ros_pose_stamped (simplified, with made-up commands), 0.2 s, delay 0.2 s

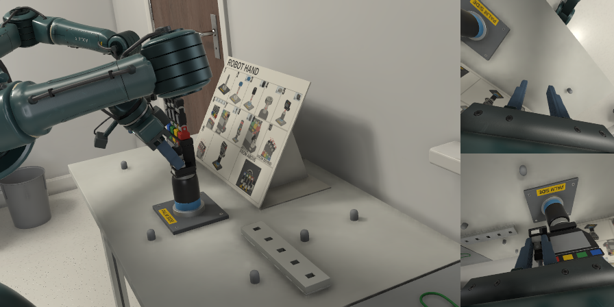R 413 -124 158, 50 -7 -86, 15 99 0, 18. L 461 151 153, 0 0 -100, -35 94 0, 40. Base. Camera -57 -1090 567, 50 79 -36, 82 -56 -10
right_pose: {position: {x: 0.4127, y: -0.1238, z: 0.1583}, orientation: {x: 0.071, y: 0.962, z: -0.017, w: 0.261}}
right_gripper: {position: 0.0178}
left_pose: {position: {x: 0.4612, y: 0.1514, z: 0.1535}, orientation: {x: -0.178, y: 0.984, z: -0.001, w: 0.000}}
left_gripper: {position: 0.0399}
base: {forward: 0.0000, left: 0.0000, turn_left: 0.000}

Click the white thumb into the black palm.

right_pose: {position: {x: 0.4121, y: -0.1247, z: 0.1567}, orientation: {x: 0.072, y: 0.963, z: -0.014, w: 0.258}}
right_gripper: {position: 0.0338}
left_pose: {position: {x: 0.4606, y: 0.1513, z: 0.1532}, orientation: {x: -0.178, y: 0.984, z: -0.001, w: 0.000}}
